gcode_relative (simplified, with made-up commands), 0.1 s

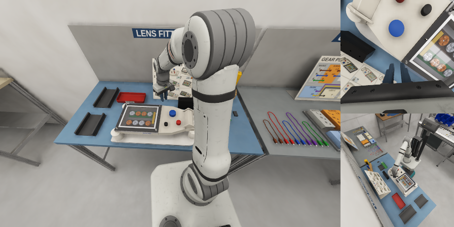R 523 105 144, 3 0 -100, -50 86 -2, 16. Base. Head -8 51. Camera -1 140 641, 62 -9 -78, -14 -99 0

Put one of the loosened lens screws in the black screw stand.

G91 G1 X-1.3 Y7.4 Z-6.0 A-0.1 B0.5 C1.0 S15.9
